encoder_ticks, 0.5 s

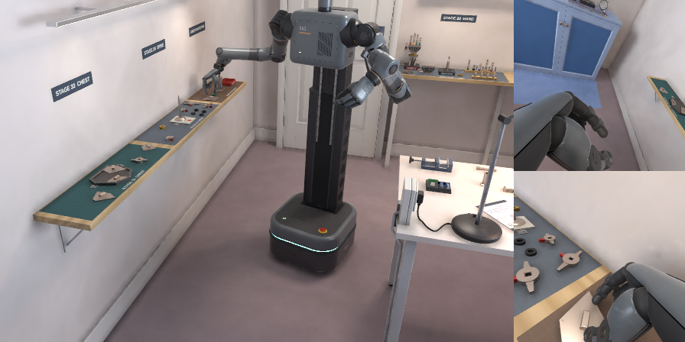R joints -42 22 66 81 80 -66 -26, 11 -704 42, 25 26 -93, 64 -77 -5, 18, tips 16 22 124, 26 70 125, 6 44 75, -13 41 66. L joints 2 38 18 125 69 -85 63, 517 284 307, 3 -82 -57, -90 -27 34, 8, tips 16 -29 123, 25 -63 125, 6 -44 75, -13 -40 67. Torso joints 754. Base. Camera 2161 913 887, -76 -46 -46, -52 85 1
1568,2304,2804,2969,2963,1301,1754,18,16,22,124,26,70,125,6,44,75,-13,41,66,2072,2479,2251,3474,2833,1083,2761,8,16,-29,123,25,-63,125,6,-44,75,-13,-40,67,754,0,0,2048

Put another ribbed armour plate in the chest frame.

1585,2293,2785,2956,2951,1319,1738,19,16,22,124,25,71,125,6,44,75,-13,41,66,2072,2478,2251,3474,2833,1083,2761,8,16,-30,123,25,-63,125,6,-44,75,-13,-40,67,754,0,0,2048
